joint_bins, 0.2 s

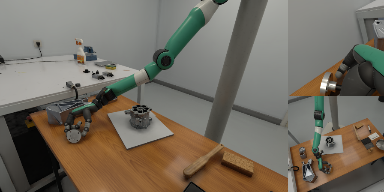R joints -11 30 33 78 -33 -30, 743 303 748, -2 80 -60, 100 2 -1, 33, tips 21 20 154, 22 93 155, 9 55 93. Camera 456 900 1224, -5 -91 -41, -100 3 6

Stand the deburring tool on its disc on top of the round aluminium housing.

128 128 128 128 128 128 58 128 130 128 128 126 128 128 128 128
